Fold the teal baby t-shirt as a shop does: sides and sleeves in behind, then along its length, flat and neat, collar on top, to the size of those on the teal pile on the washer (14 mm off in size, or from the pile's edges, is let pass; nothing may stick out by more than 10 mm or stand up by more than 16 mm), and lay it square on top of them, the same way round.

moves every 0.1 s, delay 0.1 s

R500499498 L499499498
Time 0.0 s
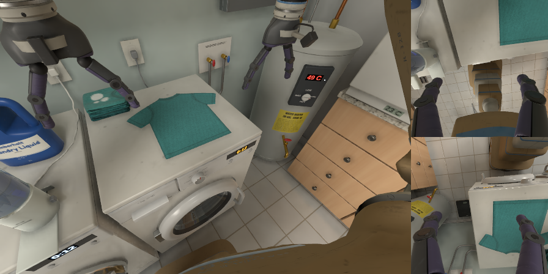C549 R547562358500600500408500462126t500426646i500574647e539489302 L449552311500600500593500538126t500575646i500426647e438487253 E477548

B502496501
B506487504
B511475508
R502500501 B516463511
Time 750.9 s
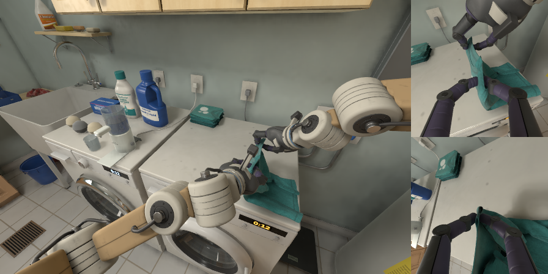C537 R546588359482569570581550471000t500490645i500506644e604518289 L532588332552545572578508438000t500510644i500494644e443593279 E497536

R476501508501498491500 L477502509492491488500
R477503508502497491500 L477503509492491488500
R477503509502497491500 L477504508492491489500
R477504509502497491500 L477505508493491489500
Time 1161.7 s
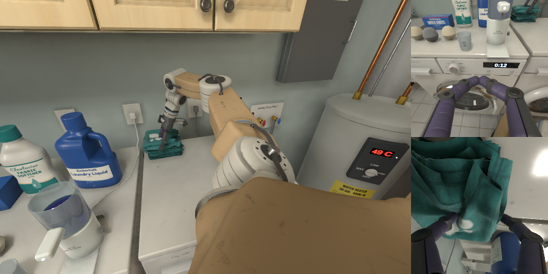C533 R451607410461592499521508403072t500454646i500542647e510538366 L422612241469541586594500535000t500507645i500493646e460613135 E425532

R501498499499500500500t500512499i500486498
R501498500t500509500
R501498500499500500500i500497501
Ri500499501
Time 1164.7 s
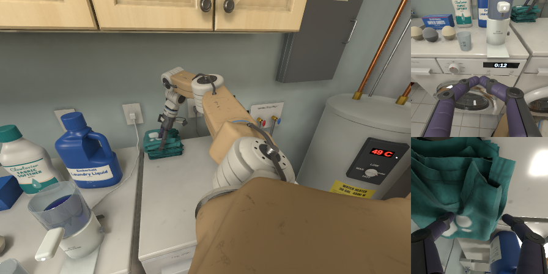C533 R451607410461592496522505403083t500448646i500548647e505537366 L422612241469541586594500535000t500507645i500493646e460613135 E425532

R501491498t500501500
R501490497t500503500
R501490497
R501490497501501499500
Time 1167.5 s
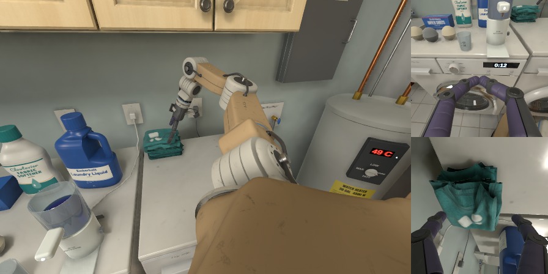C533 R463595414455589508508513401116t500433646i500566647e526539367 L422612241469541586594500535000t500507645i500493646e460613135 E425532

R507503505497503506500t500498500i500503500
R506503504497502506500
R506504504497502506500t500498500i500502500
R507505505496503506500t500498500
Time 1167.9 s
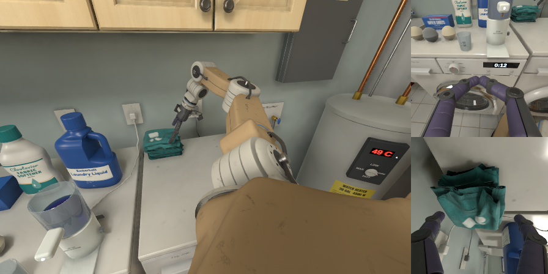C533 R465597417447585506503509400123t500430646i500570647e529542367 L422612241469541586594500535000t500507645i500493646e460613135 E425532

R507505505497503506500t500497500i500502500
R507505505497503506500
R507505504497503506500
R505503502
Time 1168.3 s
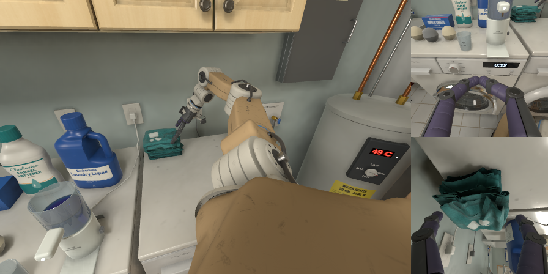C533 R468600419440580504498504400126t500427646i500572647e530544367 L422612241469541586594500535000t500507645i500493646e460613135 E425532

hold
hold
R499502497501501500500
R498505496502502500500i500501500
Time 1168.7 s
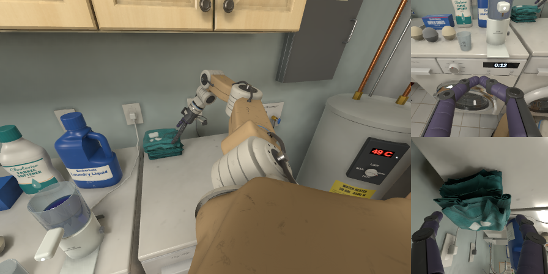C533 R468601419440580504498504400126t500427646i500572647e530544367 L422612241469541586594500535000t500507645i500493646e460613135 E425532

R498505495502503500500
R497504496503503500500
R498504497502503500500
R499503497501502500500
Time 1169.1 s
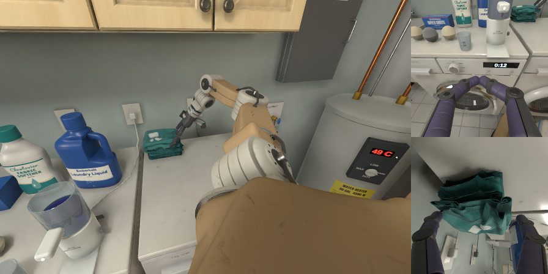C533 R467604418440580509494507400126t500427646i500573647e535548366 L422612241469541586594500535000t500507645i500493646e460613135 E425532

R499503498
R499503498
R500503498 Li500503498
R501502498
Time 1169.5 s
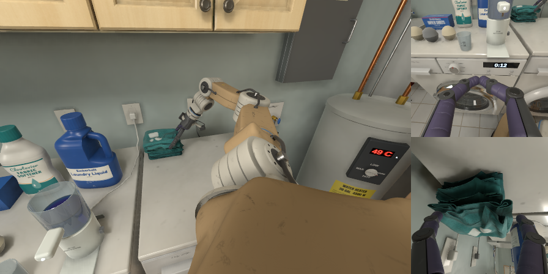C533 R466606418440580510493507401126t500427646i500573647e537549365 L422612241469541586594500535000t500507645i500493646e460613135 E425532

R501501499
Li500503499
hold
hold
R500498498501501501500
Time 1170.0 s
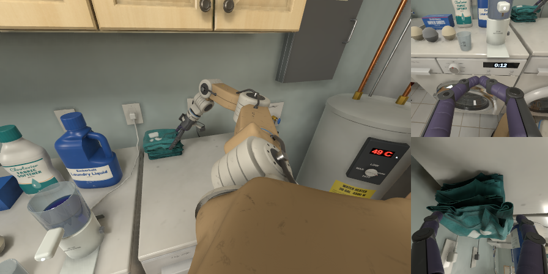C533 R466607418440580510493507401126t500427646i500573647e537549365 L422612241469541586594500535000t500507645i500493646e460613135 E425532

R500500498503501501500
hold
R501500498
R501499499499500500500
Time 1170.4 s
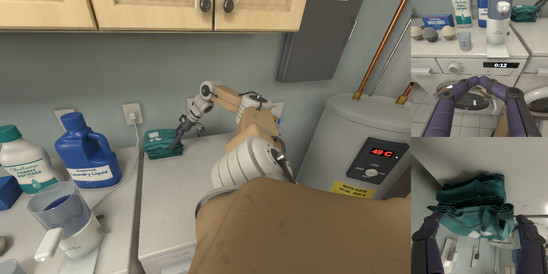C533 R466607418440579513492510401126t500427646i500573647e539551365 L422612241469541586594500535000t500507645i500493646e460613135 E425532

R501499499
R501499499498500500500
hold
R501499498499500500500
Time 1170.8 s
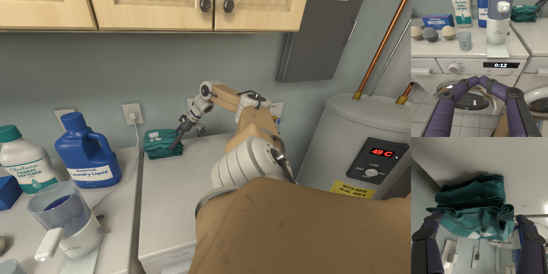C533 R466608418440579511492507401126t500427646i500573647e538550365 L422612241469541586594500535000t500507645i500493646e460613135 E425532

R501499499499500500500
Li500504498
R500498499499500500500
R500499498498500500500 Li500504499
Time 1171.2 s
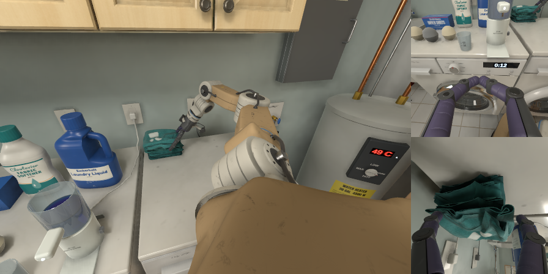C533 R466608418440579510492506401126t500427646i500573647e536549365 L422612241469541586594500535000t500507645i500493646e460613135 E425532

hold
R501499499499500501500
R501499499499500501500
R501499499499500500500
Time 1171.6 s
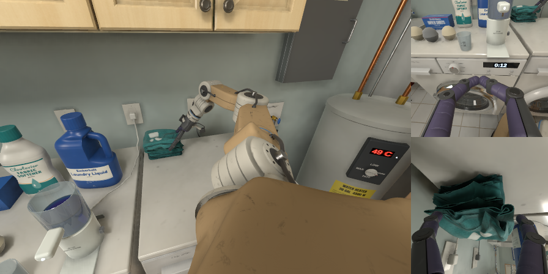C533 R466609418439579508492504400126t500427646i500573647e536549366 L422612241469541586594500535000t500507645i500493646e460613135 E425532

R501498498500500500500t500499500
hold
hold
hold
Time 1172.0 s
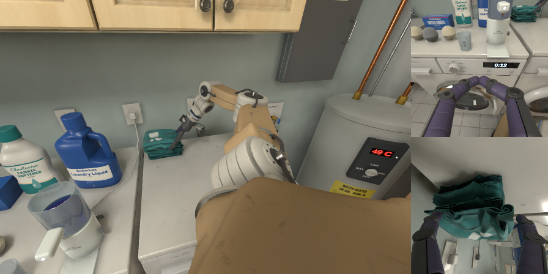C533 R466608418439579508492504400126t500426646i500573647e536549365 L422612241469541586594500535000t500507645i500493646e460613135 E425532

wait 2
R501498499500500499500t500502500i500497501
Rt500507502i500489503
R500498500t500503501i500495502
Rt500508503i500489503
Rt500503501i500499500
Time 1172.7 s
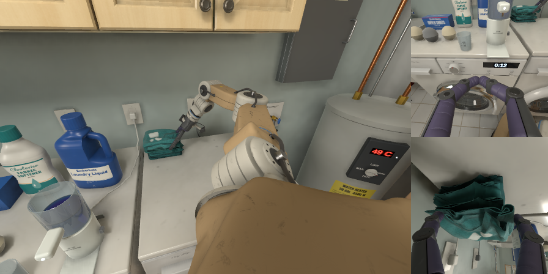C533 R466608419440580509492504400121t500429647i500567649e535548366 L422612241469541586594500535000t500507645i500493646e460613135 E425532

R500498499499500500500t500511502i500486502
Rt500519503i500474502
R501499499t500523503i500469501
R501499500499501500500t500517501i500476499
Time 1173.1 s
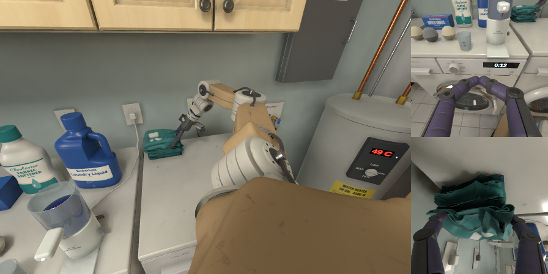C533 R465608419440580508492504400095t500440649i500552651e534548366 L422612241469541586594500535000t500507645i500493646e460613135 E425532

R501500501t500508499i500490498
R501500501499501500500t500500498i500501498
R501500500t500498498i500504498
R501499500499501500500t500494498i500508498
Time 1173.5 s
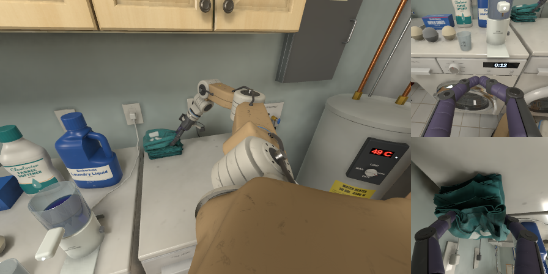C533 R465608420440580508491503400076t500450649i500543650e533547366 L422612242469541586594500535000t500507645i500493646e460613136 E425532

R501499500498501500500t500487499i500516499
R501498500t500484498i500519498
Rt500496498i500507498
R501498499499501500500t500494498i500506498
